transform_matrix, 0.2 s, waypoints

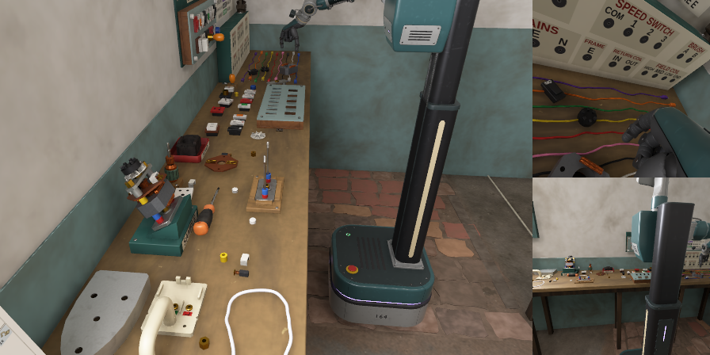R 437 -664 929, 0 0 -100, 79 -61 0, 52, tips 15 1 124, 15 92 125, 7 44 74, -10 40 66, -22 39 60. Base. Camera 343 1328 1375, 9 -86 -51, -99 -10 0
matrix: 0.614 0.789 0.005 0.437 0.789 -0.614 0.001 -0.664 0.004 0.003 -1.000 0.929; gripper: 0.052; thumb: 0.015 0.001 0.124; index: 0.015 0.092 0.125; middle: 0.007 0.044 0.074; ring: -0.010 0.040 0.066; little: -0.022 0.039 0.060
base: 0.000 0.000 0.000

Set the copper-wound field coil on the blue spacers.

matrix: 0.615 0.789 0.004 0.436 0.789 -0.615 0.002 -0.663 0.004 0.002 -1.000 0.925; thumb: 0.015 0.002 0.124; index: 0.015 0.093 0.125; little: -0.021 0.039 0.060
